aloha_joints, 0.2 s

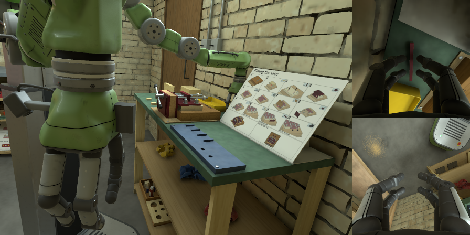R joints 26 -13 77 44 127 139 -9, 469 -384 962, 0 0 -100, -35 94 0, 27, tips 18 -22 147, 18 22 147, -18 22 147, -18 -22 147. L joints 43 39 22 29 35 -109 58, 502 590 886, 0 0 -100, -41 -91 0, 21, tips 18 19 146, 18 -19 146, -18 -19 146, -18 19 146. Torso joints 771. Base. Camera 646 -554 1153, -37 88 -29, 91 40 8
[0.751, 0.675, 0.391, 0.500, 0.615, -1.905, 1.005, 0.17, 0.018, 0.019, 0.146, 0.018, -0.019, 0.146, -0.018, -0.019, 0.146, -0.018, 0.019, 0.146, 0.453, -0.224, 1.340, 0.774, 2.213, 2.430, -0.166, 0.22, 0.018, -0.022, 0.147, 0.018, 0.022, 0.147, -0.018, 0.022, 0.147, -0.018, -0.022, 0.147, 0.771, 0.000, 0.000, 0.000]

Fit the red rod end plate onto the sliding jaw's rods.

[0.751, 0.675, 0.372, 0.502, 0.596, -1.872, 0.989, 0.17, 0.018, 0.019, 0.146, 0.018, -0.019, 0.146, -0.018, -0.019, 0.146, -0.018, 0.020, 0.146, 0.453, -0.224, 1.340, 0.774, 2.213, 2.430, -0.166, 0.22, 0.018, -0.022, 0.147, 0.018, 0.022, 0.147, -0.018, 0.022, 0.147, -0.018, -0.022, 0.147, 0.772, 0.000, 0.000, 0.000]
